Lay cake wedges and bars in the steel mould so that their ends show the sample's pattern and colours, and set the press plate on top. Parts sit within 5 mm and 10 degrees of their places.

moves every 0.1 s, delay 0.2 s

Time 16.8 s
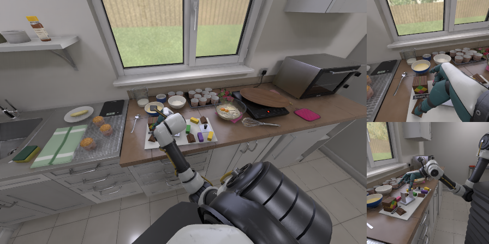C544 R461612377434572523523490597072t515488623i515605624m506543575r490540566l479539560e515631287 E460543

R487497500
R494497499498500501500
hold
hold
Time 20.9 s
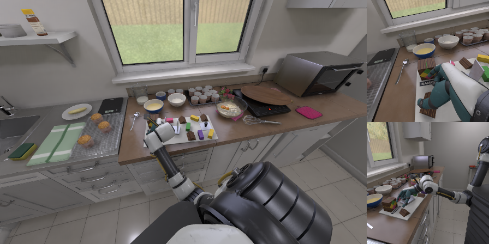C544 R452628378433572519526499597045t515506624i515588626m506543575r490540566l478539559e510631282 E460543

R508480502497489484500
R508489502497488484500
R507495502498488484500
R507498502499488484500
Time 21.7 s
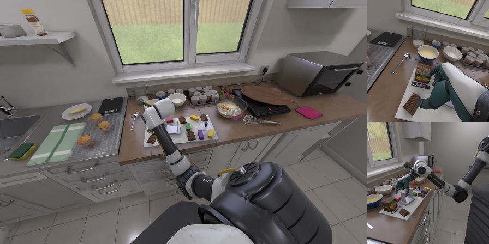C544 R459619379464593499498500600045t515506624i515588626m506543575r490540566l478539559e506623299 E460543

R502499499501497495500
hold
hold
R498501497500502502500
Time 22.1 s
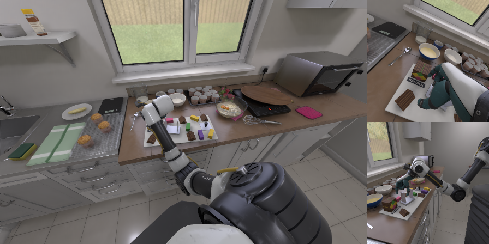C544 R460619380474597498490500599045t515506624i515588626m506543575r490540566l478539559e505622301 E460543

R497505495499504505500
R496510492499507509500
R494513490500509511500
R493515489500510512500
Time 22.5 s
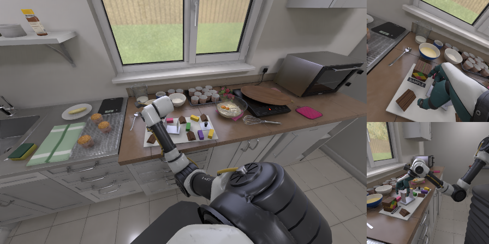C544 R460621379470595498493500600045t515506624i515588626m506543575r490540566l478539559e506624298 E460543

R493515489501511513500
R493515489501511513500
R493516488502511513500
R493516489502511513500
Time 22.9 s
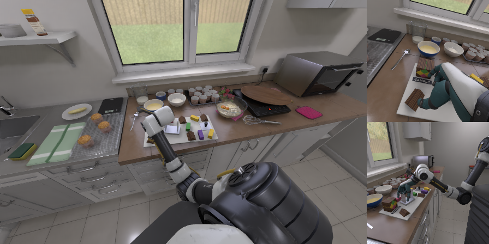C544 R456627375454589504508500600045t515506624i515588626m506543575r490540566l478539559e508629287 E460543

R493516489502510512500
R494512491502508510500
R495508494502506507500
R497503496
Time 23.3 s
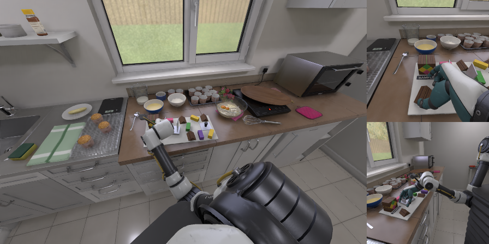C544 R453634372441580513522500598045t515506624i515588626m506543575r490540566l478539559e509632276 E460543

R499501498
hold
hold
hold
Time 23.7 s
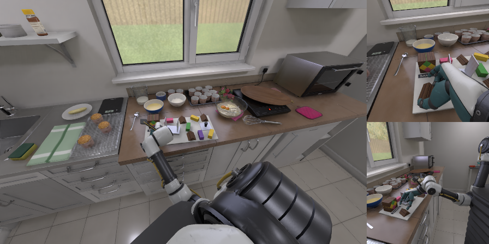C544 R452636371438577517526500597045t515506624i515588626m506543575r490540566l478539559e509632273 E460543

R499503499499500497500
R499508499499500495500
R498516498499500494500
R499521498499500495500
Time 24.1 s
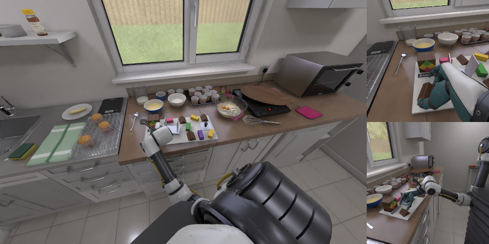C544 R452637371441579516526500597045t515506624i515588626m506543575r490540566l478539559e508632273 E460543

R500519499499500497500
R500514499
R500507499
hold
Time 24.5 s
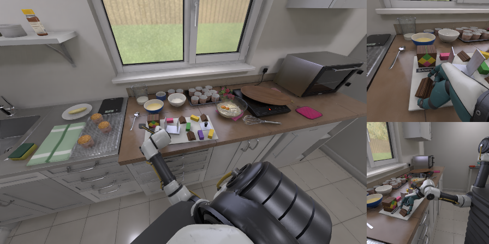C544 R452645371444582515526500597045t515506624i515588626m506543575r490540566l478539559e509632272 E460543

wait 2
Rt500504500i500496500
hold
Rt500504500i500495500
Rt500504500i500495500
